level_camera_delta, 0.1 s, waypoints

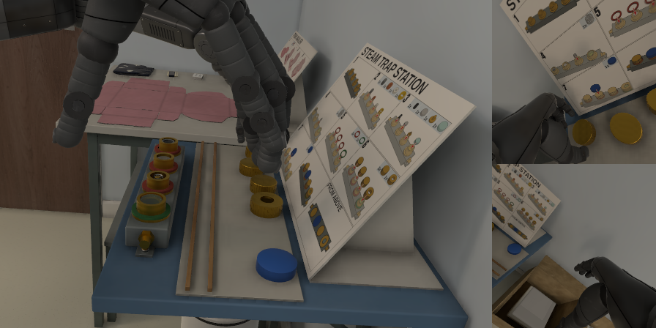R -37 103 261, 0 100 0, 99 0 12, 96, tips 15 -12 123, 21 106 124, 4 106 125, -13 107 122, -28 104 102. L 65 337 895, 0 100 0, -97 0 -26, 39, tips 15 -9 125, 15 -84 125, 6 -44 74, -10 -40 66, -22 -39 60. Base. Camera 386, 5 41 91, 99 -11 0

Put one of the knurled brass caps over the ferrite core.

R500500500 L500525500500501500501t500500500i500500500m500500500r500500500l500500499 B500500500
